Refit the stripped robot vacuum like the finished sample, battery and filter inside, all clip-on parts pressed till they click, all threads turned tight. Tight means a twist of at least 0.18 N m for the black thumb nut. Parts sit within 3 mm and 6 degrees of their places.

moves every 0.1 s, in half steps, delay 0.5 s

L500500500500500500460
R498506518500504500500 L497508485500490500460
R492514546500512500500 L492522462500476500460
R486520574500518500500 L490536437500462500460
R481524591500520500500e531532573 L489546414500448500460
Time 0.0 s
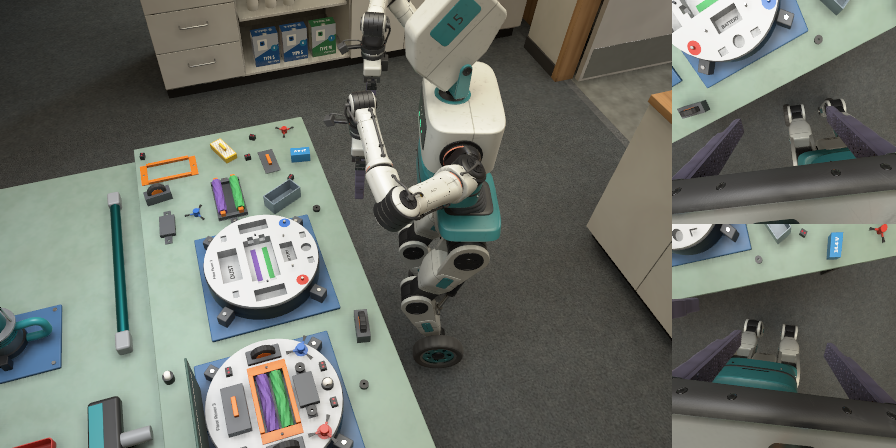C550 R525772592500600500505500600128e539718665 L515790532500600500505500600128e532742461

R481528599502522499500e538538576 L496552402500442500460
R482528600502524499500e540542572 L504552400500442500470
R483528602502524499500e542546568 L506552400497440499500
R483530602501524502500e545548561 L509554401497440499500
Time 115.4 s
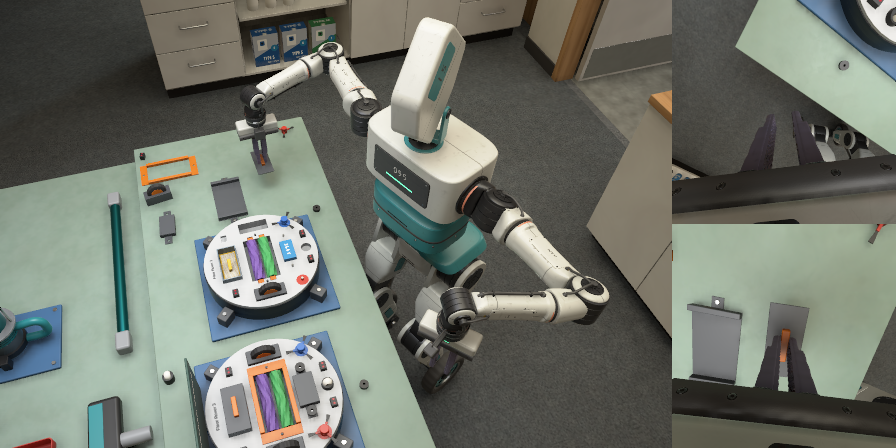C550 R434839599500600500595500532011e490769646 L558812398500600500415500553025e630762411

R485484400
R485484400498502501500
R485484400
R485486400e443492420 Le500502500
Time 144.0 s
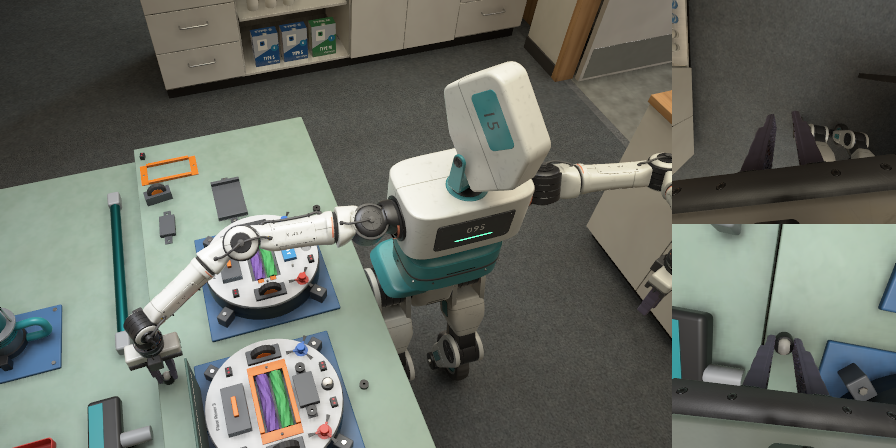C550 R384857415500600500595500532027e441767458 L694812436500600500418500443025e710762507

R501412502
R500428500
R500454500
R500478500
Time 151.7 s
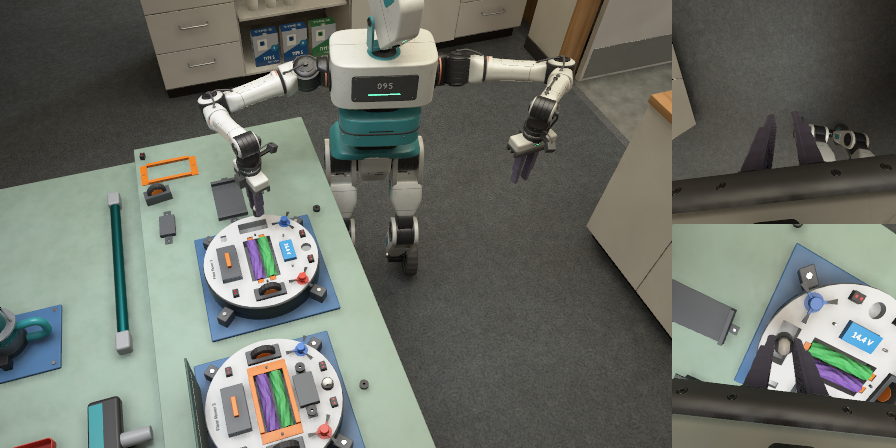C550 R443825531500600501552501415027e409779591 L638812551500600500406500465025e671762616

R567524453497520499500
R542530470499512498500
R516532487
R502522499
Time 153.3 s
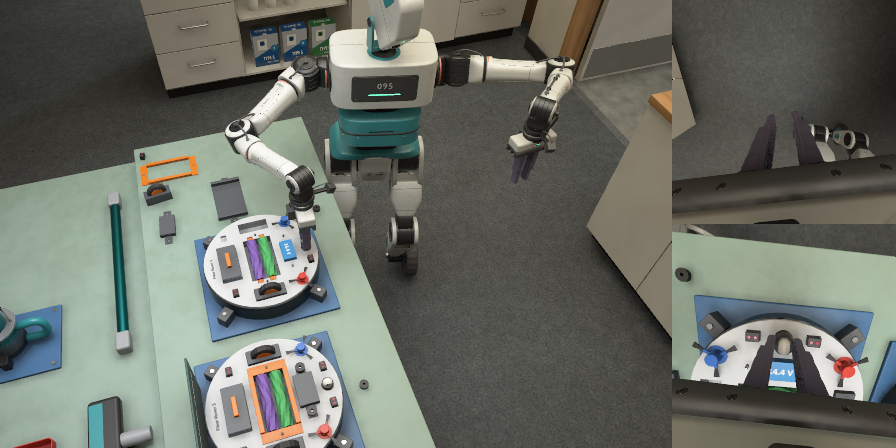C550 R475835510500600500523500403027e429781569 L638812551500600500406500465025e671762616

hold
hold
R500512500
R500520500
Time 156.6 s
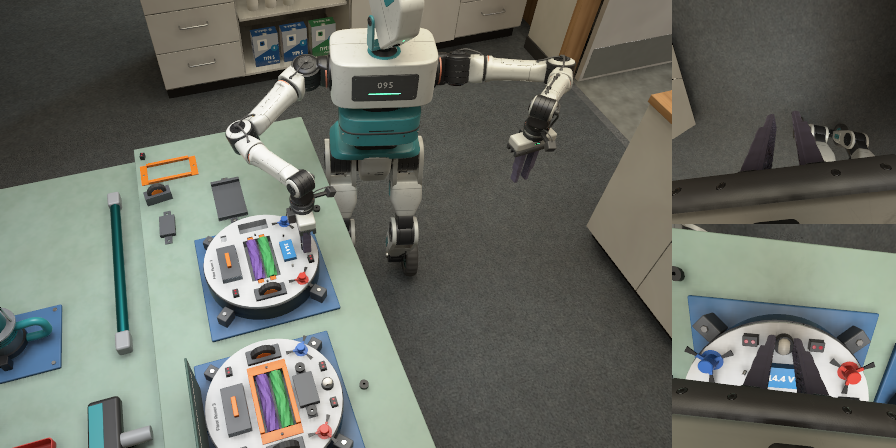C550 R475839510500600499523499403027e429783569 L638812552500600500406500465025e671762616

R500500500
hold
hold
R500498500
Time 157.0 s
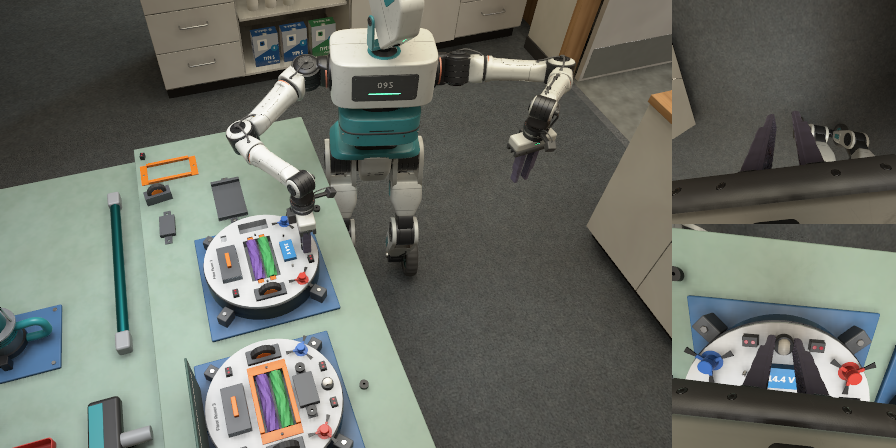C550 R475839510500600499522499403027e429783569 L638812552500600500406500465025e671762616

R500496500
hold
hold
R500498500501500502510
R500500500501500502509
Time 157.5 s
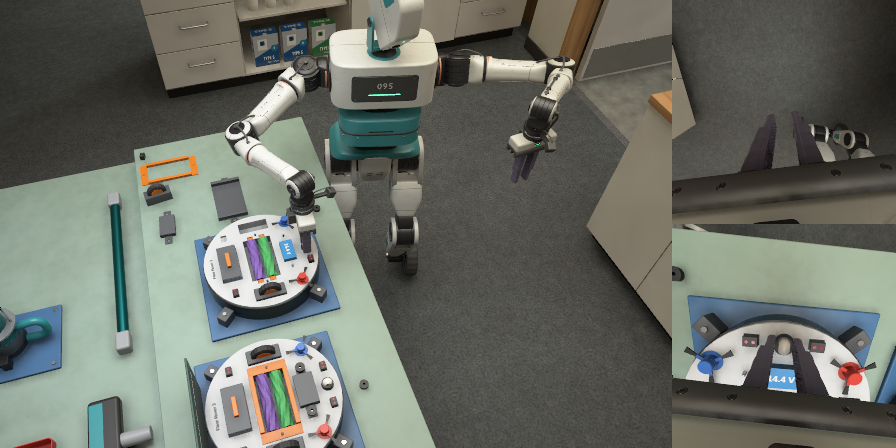C550 R475839510500600500523500403027e429783569 L638812551500600500406500465025e671762616

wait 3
R500498500
R500470500
R494444506
R470446527
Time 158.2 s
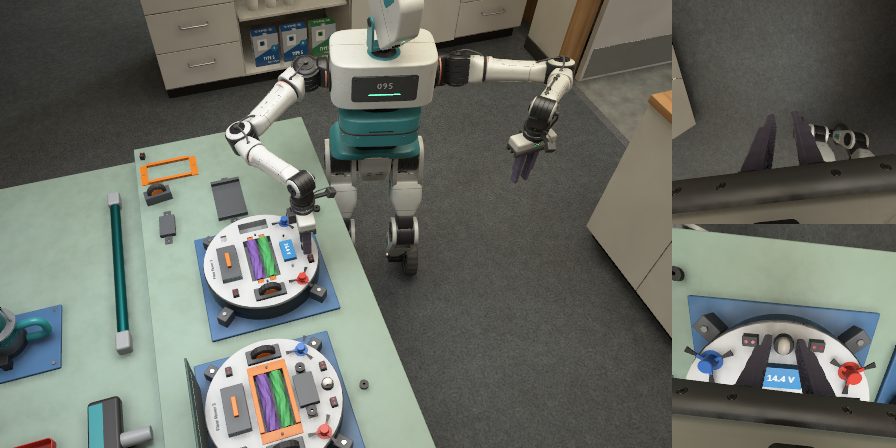C550 R475839510500600500523500403037e429782569 L638812551500600500406500465025e671762616

R441462548500500500540
R424482562500500500540
R419498570502498499540
R417506571502498499540
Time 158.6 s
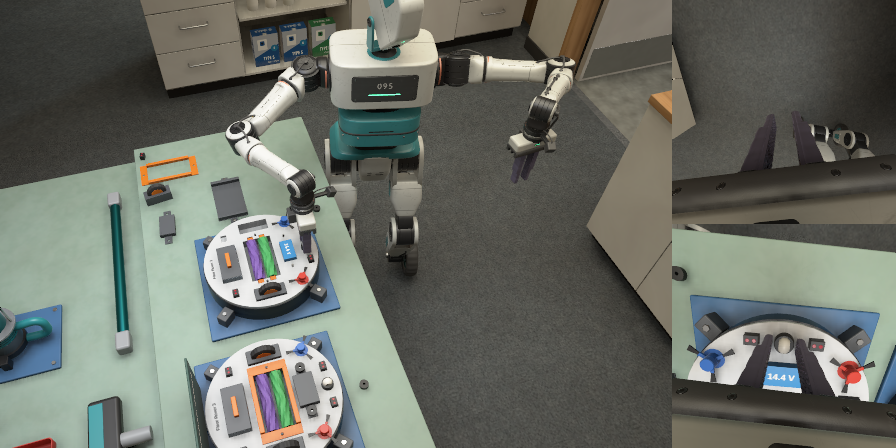C550 R475835510500600500523500403036e429780568 L638812551500600500406500465025e671762616

R416508569502500499540
R417512571502500499540
R418512568501498502538
R418512568
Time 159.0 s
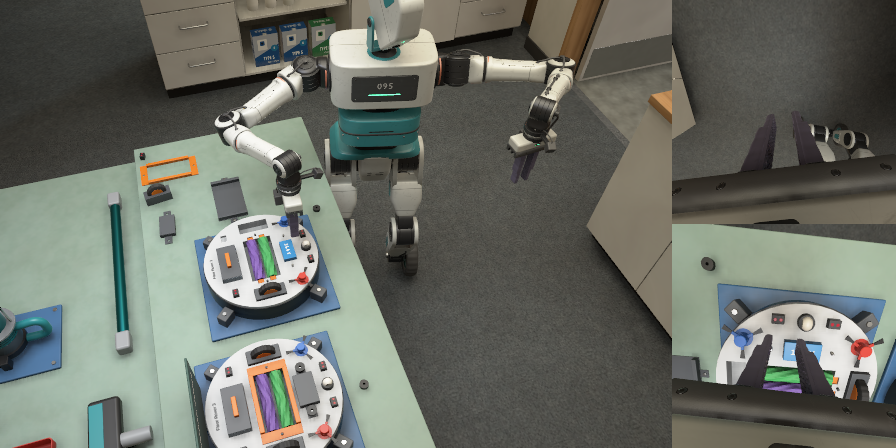C550 R461828521500600499523499403036e415778582 L638812551500600500406500465025e671762616

R418514568
R419514570
R418514568
R418514568502498499500
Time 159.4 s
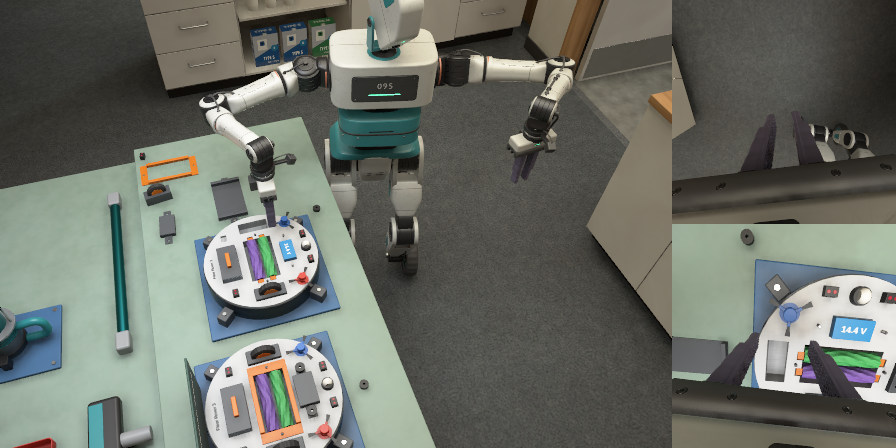C550 R442830537500600499524499403076e403775603 L638812551500600500406500465025e671762616

R416514569
R416516569e509470583
R419516570
R420516567
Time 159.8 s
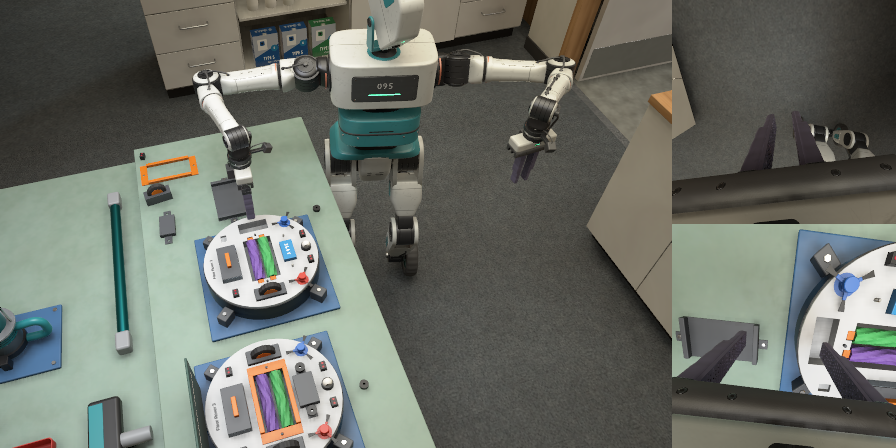C550 R426832550500600499524500403114e398770620 L638812551500600500406500465025e671762616

R418516568501498502500
R418516568
R418516568e516488542
R418516568e514496536
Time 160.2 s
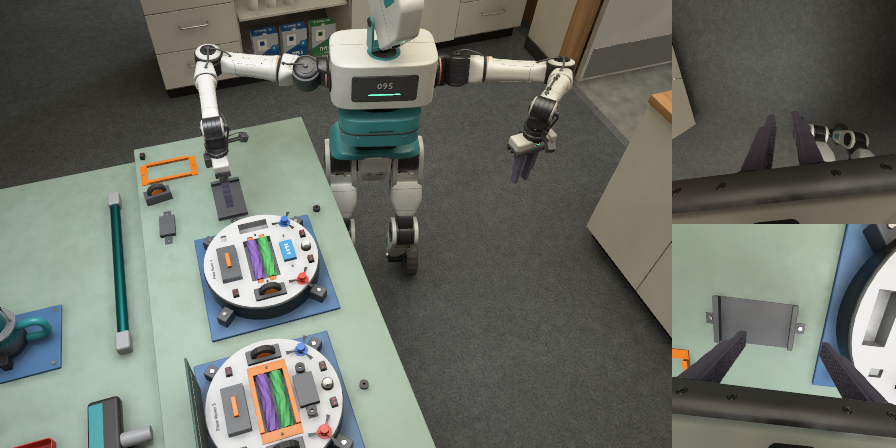C550 R405836567500600500525500403114e400760644 L638812551500600500406500465025e671762616

R418516568e513498530
R419516570500498500500
R418516568
R418516568
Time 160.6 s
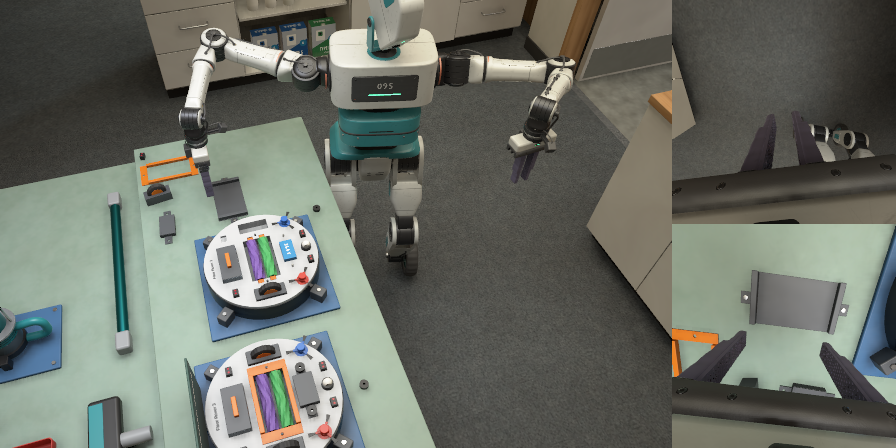C550 R387840583500600500526500403114e403755655 L638812551500600500406500465025e671762616

R418518568
R425522564e497516499
R435528554501498502500e493524493
R459532532
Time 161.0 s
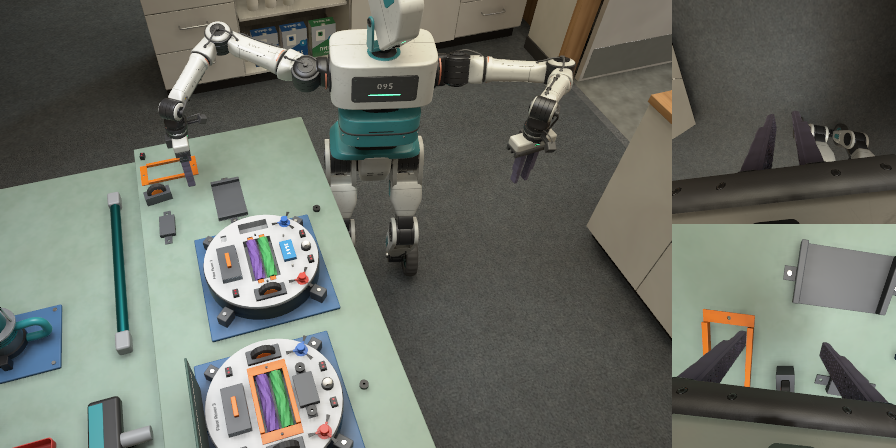C550 R369843598501600500527500404114e406755660 L638812551500600500406500465025e671762616

R483532514
R495520503
hold
hold
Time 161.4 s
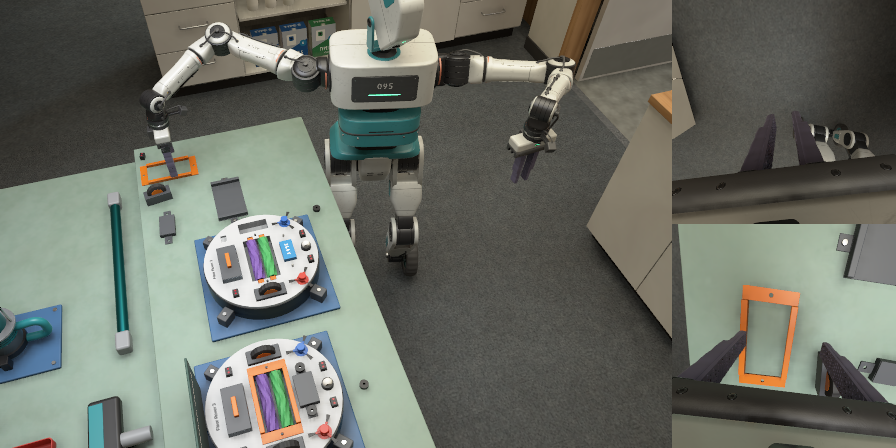C550 R351848613501600500527499404114e405759660 L638812551500600500406500465025e671762616

hold
hold
R500516500
R502532499
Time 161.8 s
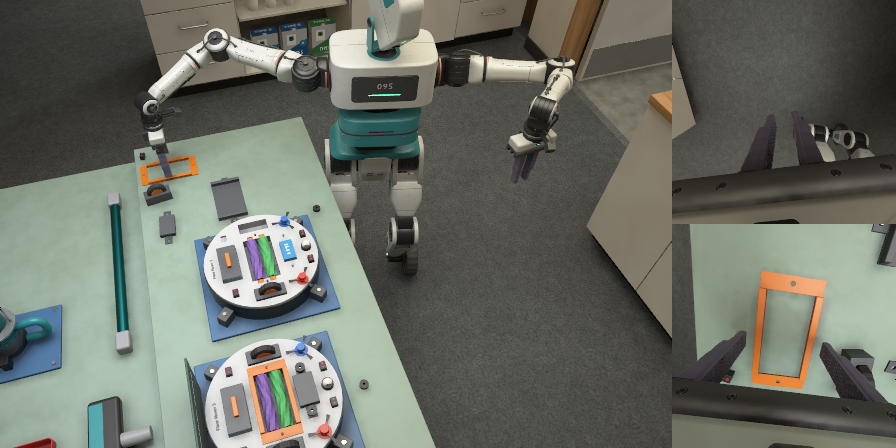C550 R347853616500600500528500404114e404760658 L638812551500600500406500465025e671762616

R501532497
R501524497
R500512500
hold
hold
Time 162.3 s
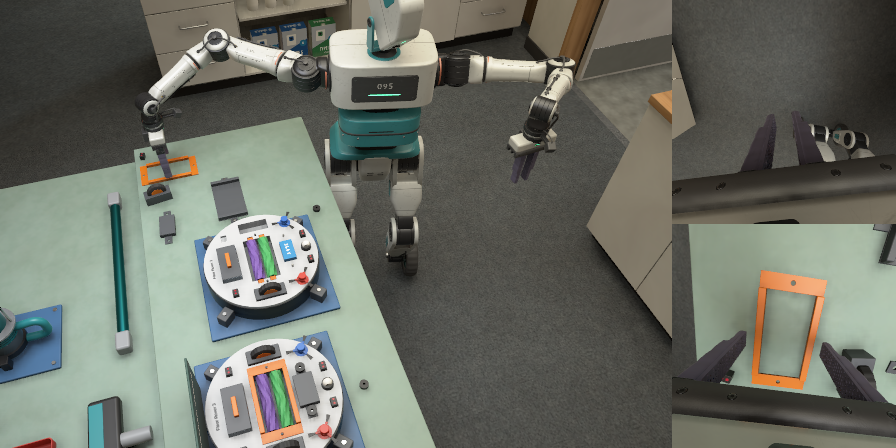C550 R347856616500600500528500404114e403761657 L638812551500600500406500465025e671762616

R500500500500500500460
R500500500500500500460
R500500500500500500460
hold
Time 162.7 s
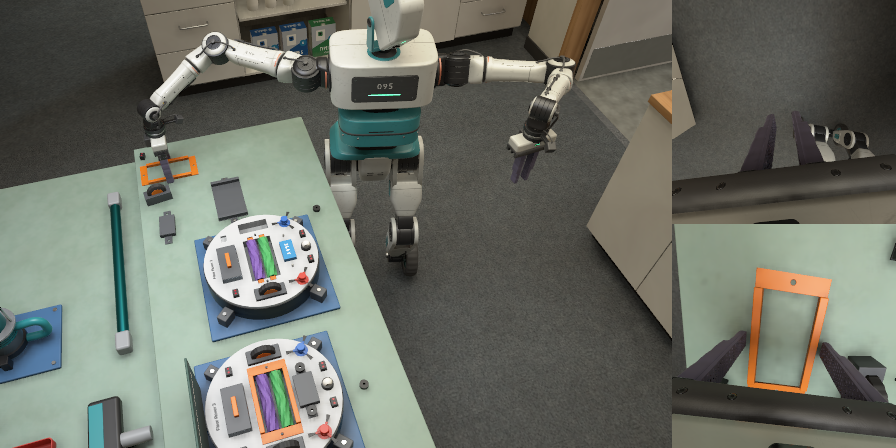C550 R347860615500600500528500404114e403762656 L638812551500600500406500465025e671762616

hold
R500500500500500500460
R500496500500500500490
R500482500500500500490
R500466500500500500490
R500448500
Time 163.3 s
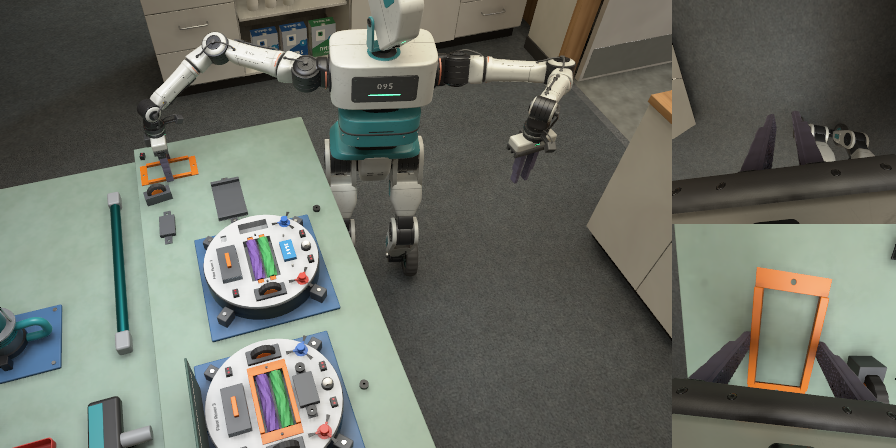C550 R347860615500600500528500404099e403762656 L638812551500600500406500465025e671762616

R502440499e509488518
R501450502
R500468500
R500486500
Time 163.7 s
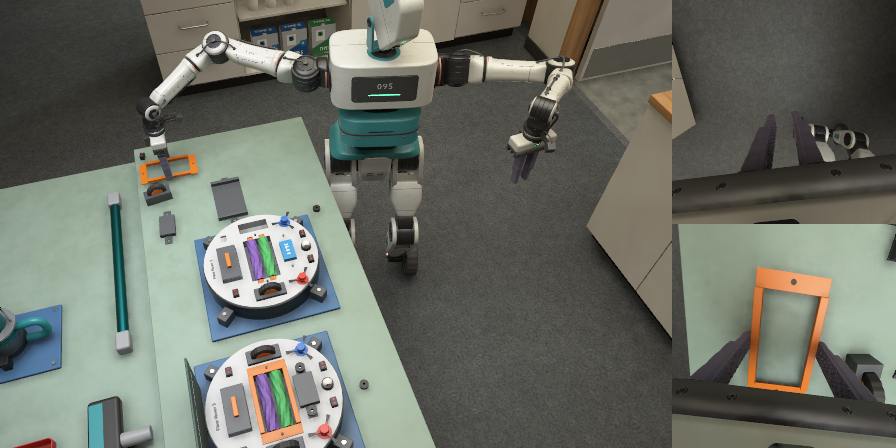C550 R347856615500600500528500404099e403761657 L638812551500600500406500465025e671762616

hold
R500500500
hold
hold
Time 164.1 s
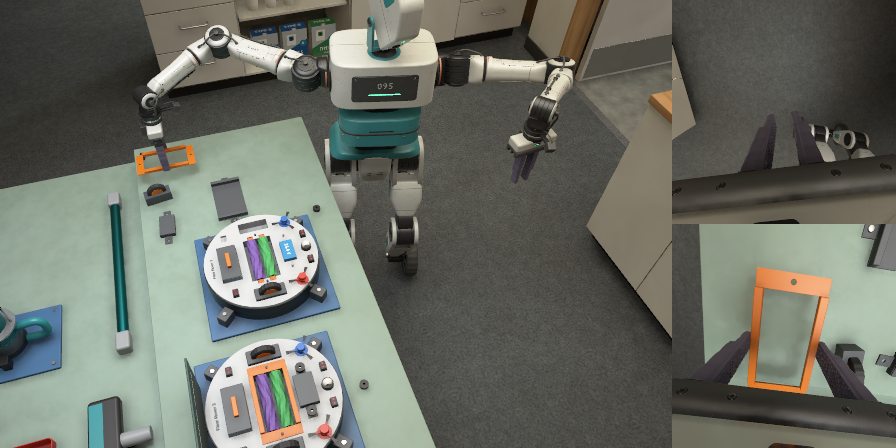C550 R347845615500600500528500404099e405758660 L638812551500600500406500465025e671762616

hold
hold
R501500497
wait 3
R516484480500492500500
R535468458500484500500
R552462440500476500500
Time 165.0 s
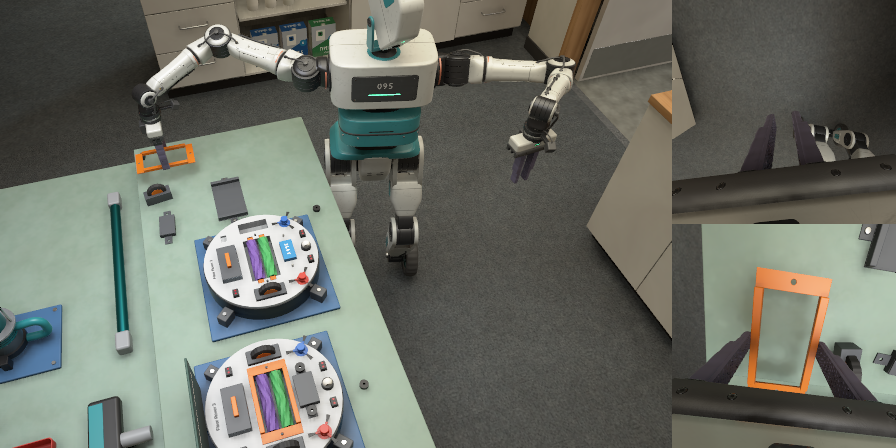C550 R348845615500600500528500404099e405758660 L638812551500600500406500465025e671762616

R562464426500472500500
R564474420500468500500e492498481
R568484417501468497500e489508476
R567488416499468498500e485510467
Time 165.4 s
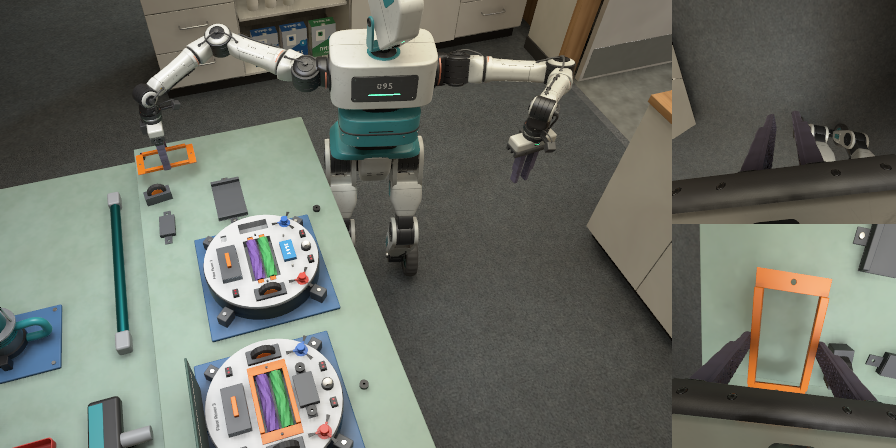C550 R351842611500600500533500406099e405757660 L638812551500600500406500465025e671762616

R567488416499468498500e485512462
R568488417500468500500e484516458
R568486415499468498500e483518449
R567486416499466498500e484520443
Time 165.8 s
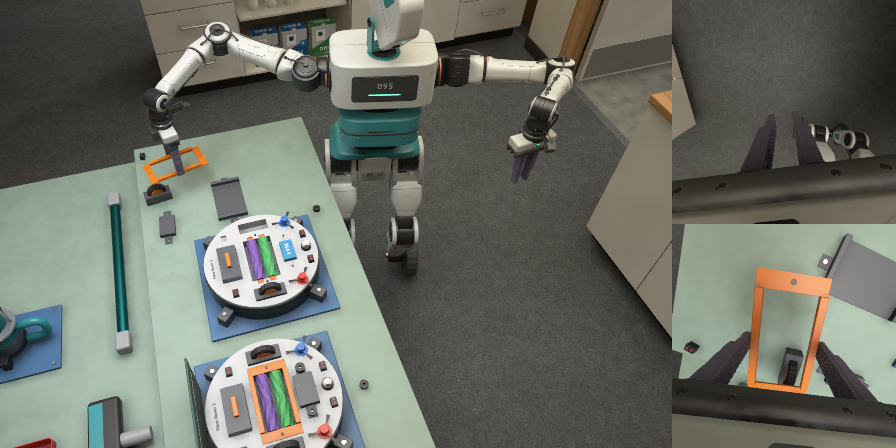C550 R366836594500600501555501416099e404756657 L638812551500600500406500465025e671762616

R568488417500466500500e486528438
R568488417500468500500
R567486416499468498500
R568488417499468498500
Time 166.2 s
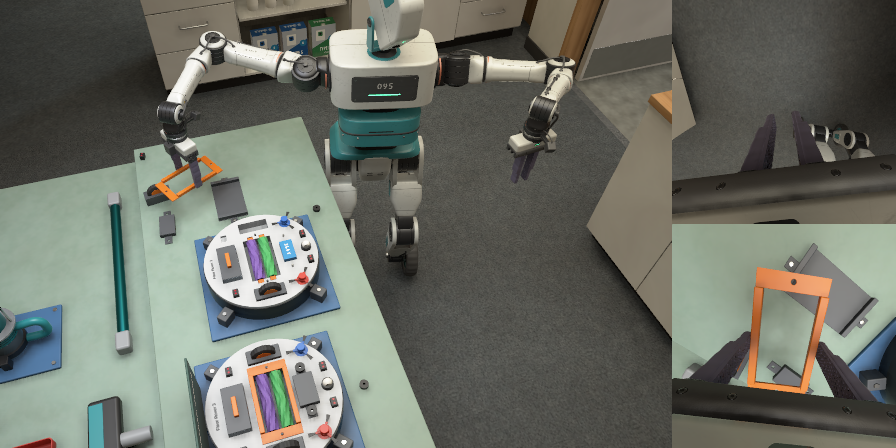C550 R381833575500600500574501432099e400759647 L638812551500600500406500465025e671762616

R568488417500468500500
R568488417500468500500
R567488416498468501500
R565488417498468501500
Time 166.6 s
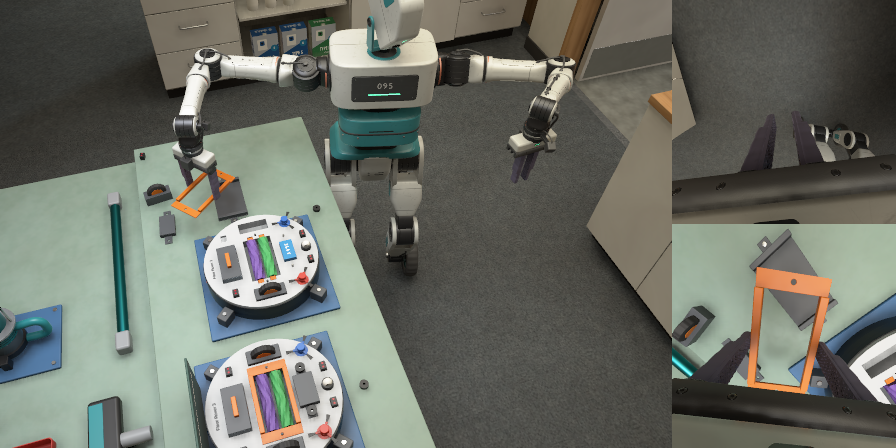C550 R396830556500600500589500454099e398765631 L638812551500600500406500465025e671762616

R566490418500468500500
R567494416499468498500
R568498415497466499500
R568502417498466501500
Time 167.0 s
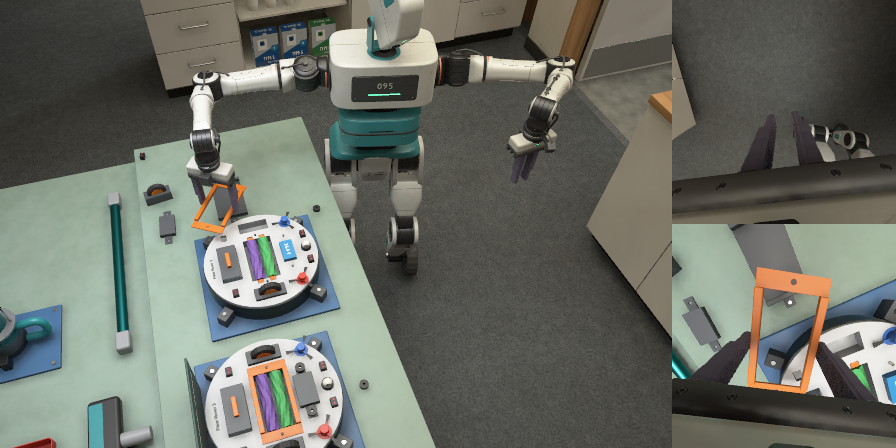C550 R411827538500600500597500477099e400772611 L638812551500600500406500465025e671762616

R566506418498468501500
R561520424498472501500
R553532434497476499500
R533536459497484499500
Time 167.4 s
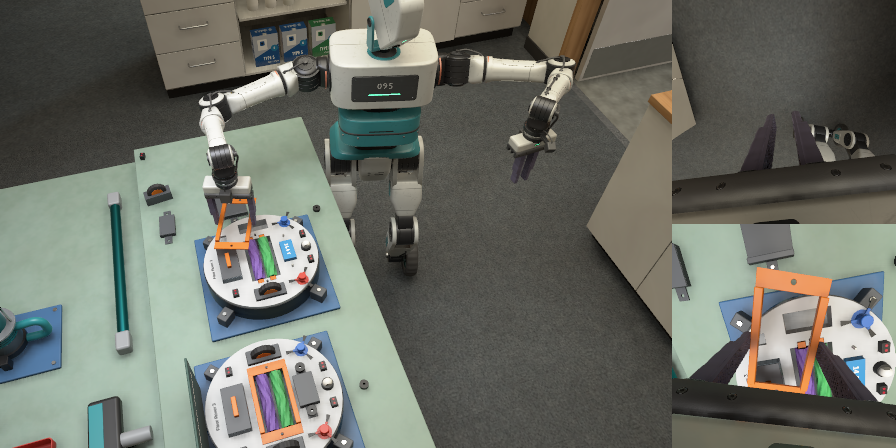C550 R424826521500600501600500499099e406776595 L638812551500600500406500465025e671762616

R511534483
R501520497
R500508500500500500500
hold
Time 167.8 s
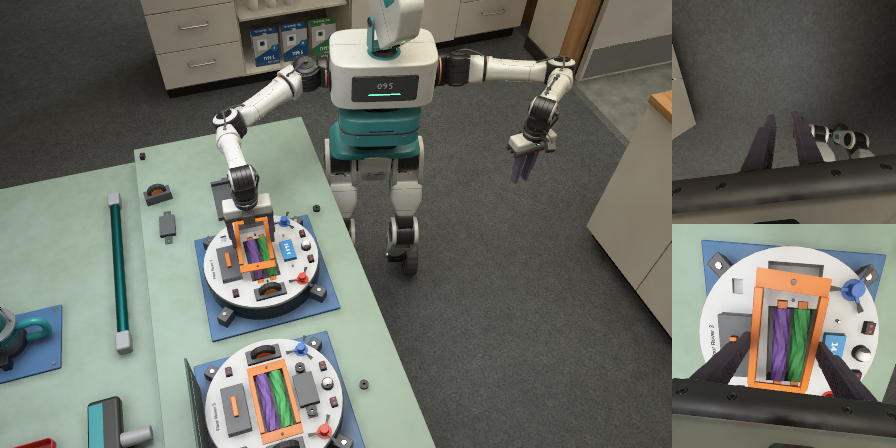C550 R440830503500600501597500525099e422778574 L638812551500600500406500465025e671762616

hold
R498504501
R501510502
R501516502
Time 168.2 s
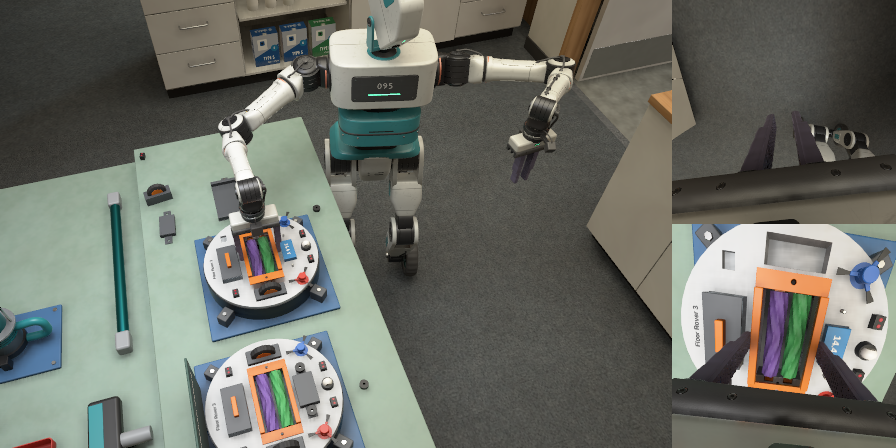C550 R441834500500600500596500527099e424779573 L638812551500600500406500465025e671762616

R500516500
R500514500
R500512500
R500508500
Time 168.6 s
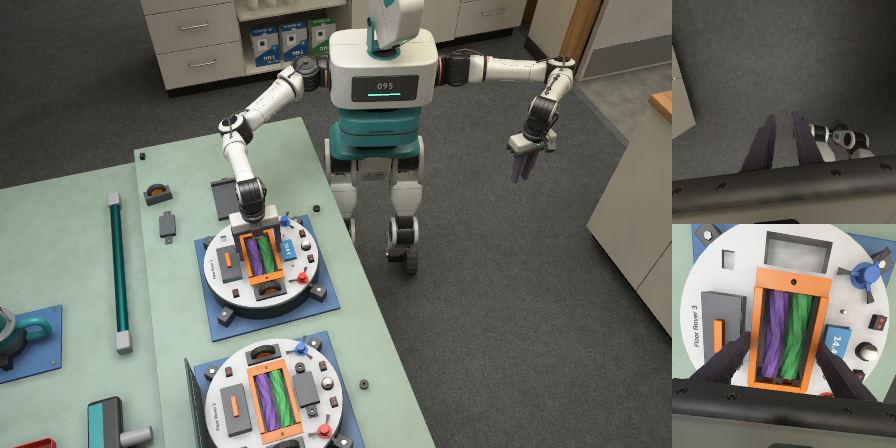C550 R442836501500600500596500527099e424780573 L638812551500600500406500465025e671762616

hold
hold
R500514500
R500520500
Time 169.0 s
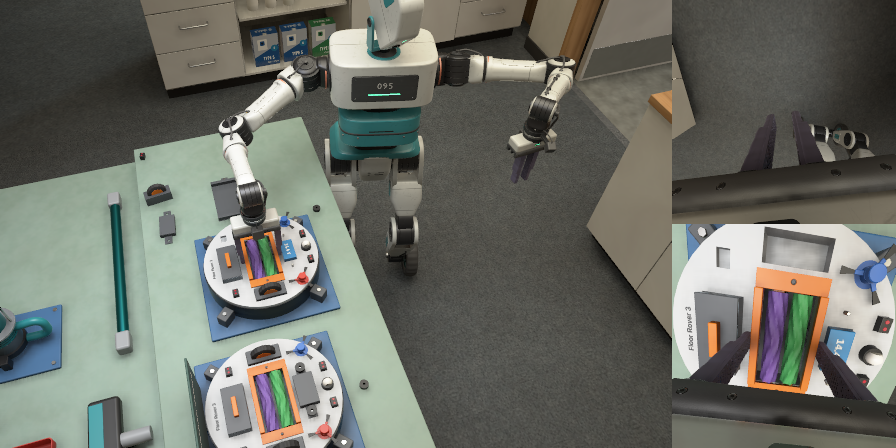C550 R442838501500600500596500527099e424781573 L638812551500600500406500465025e671762616

R500528500
R500534500
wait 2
R500518500
R500506500
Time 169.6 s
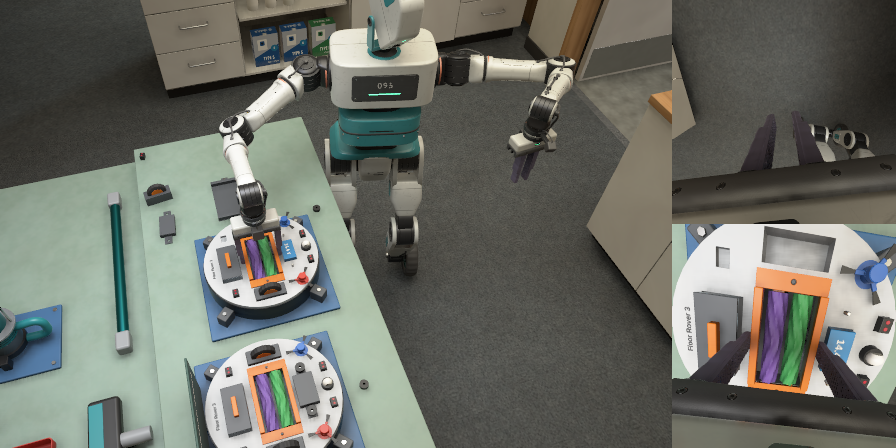C550 R442839501500600500596500527099e424781573 L638812552500600500406500465025e671762616

R500500500
R500496500
hold
hold
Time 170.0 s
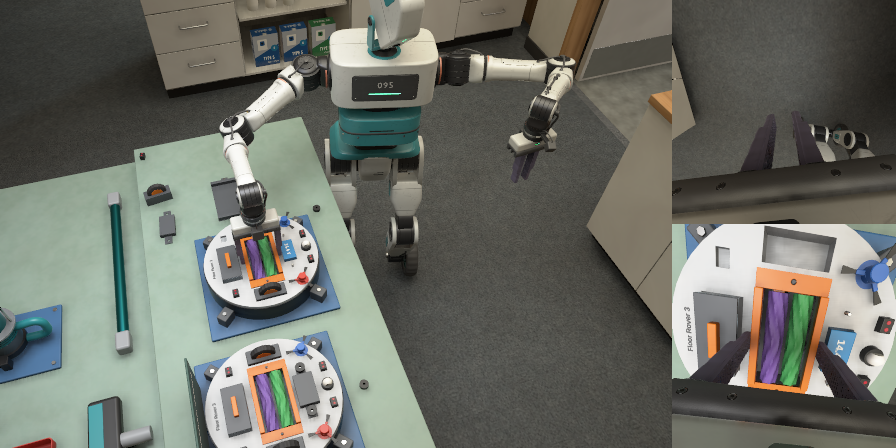C550 R442839501500600500596500527099e424781573 L638812552500600500406500465025e671762616

R500498500500500500510
R500500500500500500507
hold
R500502500
hold
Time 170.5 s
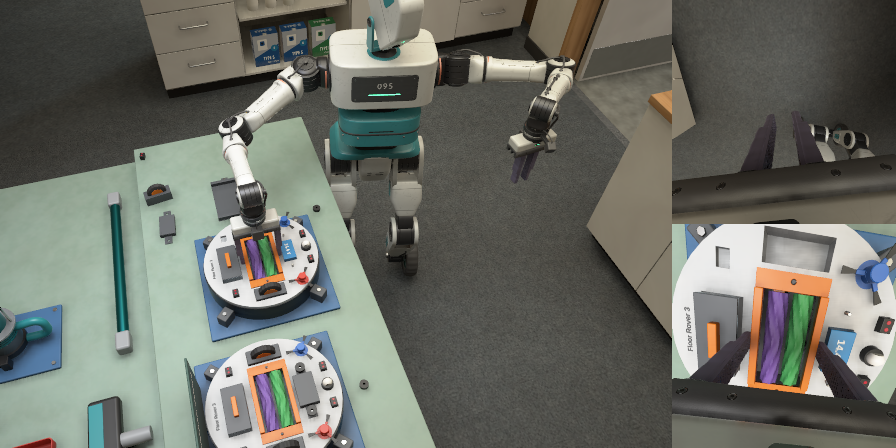C550 R442839501500600500596500527099e424781573 L638812551500600500406500465025e671762616

R501496502
R501472502
R494446506500502500500
R469442525500512500500
R442454547502524499460
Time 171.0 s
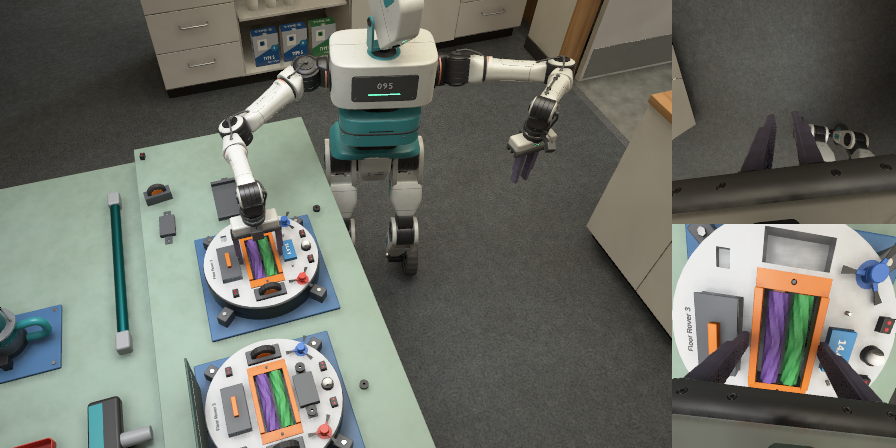C550 R441839501500600500596500527105e424781573 L638812551500600500406500465025e671762616

R428478562502532499460
R423498565500534500460
R421506566500534500460
R420508567502534499460
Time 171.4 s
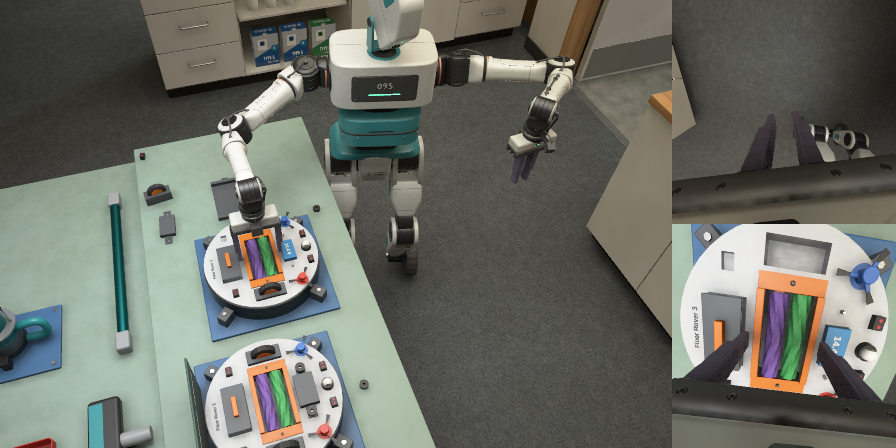C550 R440831502500600499597500526106e421778575 L638812551500600500406500465025e671762616

R421508569502534499500
R421508569500534500500
R420508567501534502500
R421508566503534501500
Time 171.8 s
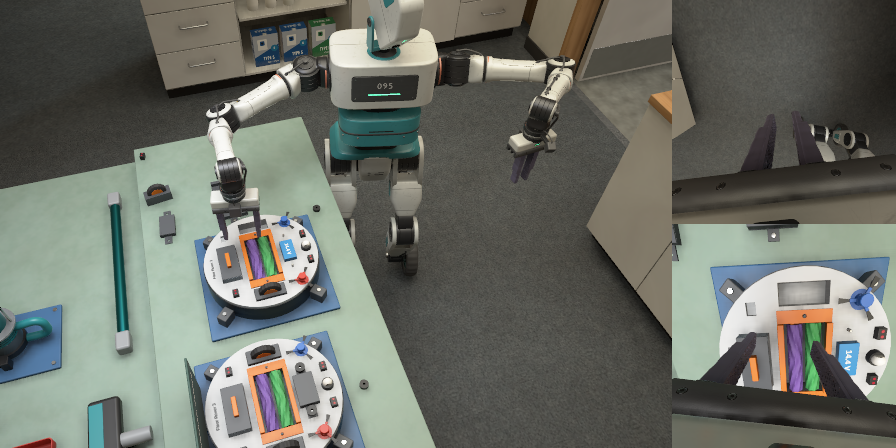C550 R424827515500600499600500502066e409777590 L638812551500600500406500465025e671762616

R421508566502534499500
R420508567500534500500
R420508567500534500500
R421508566500534500500
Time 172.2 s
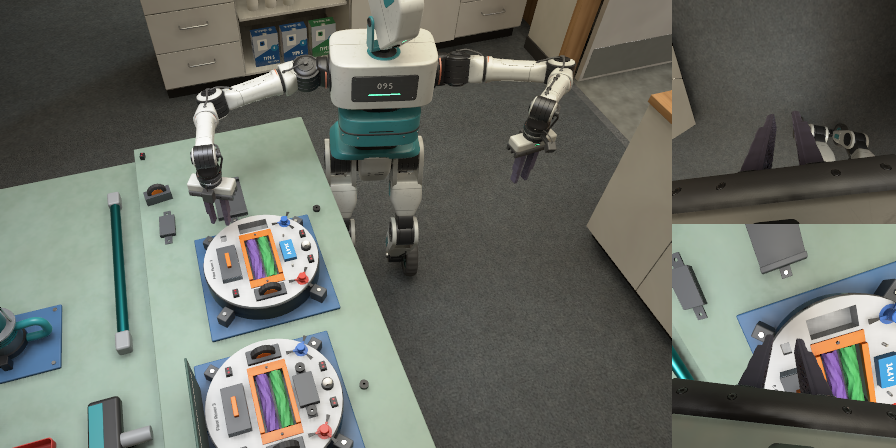C550 R406829530500600499597500475033e402774606 L638812551500600500406500465025e671762616

R421508566501534502500
R421506569501534502500
R420506567500534500500
R420508567500534500500e500490529
